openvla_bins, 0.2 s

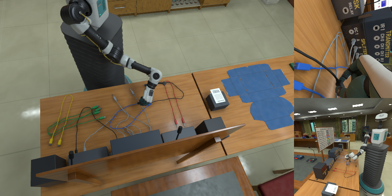R -41 32 1280, -66 42 63, 16 89 -43, 2, tips 16 35 124, 16 58 125, 7 45 63, -10 43 56, -22 42 51. Base. Camera 1231, 8 -45 -89

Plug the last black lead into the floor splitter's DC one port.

130 134 125 129 118 109 0 128 128 128 128 128 128 128 128 128 128 128 128 128 128 128 128 128 128
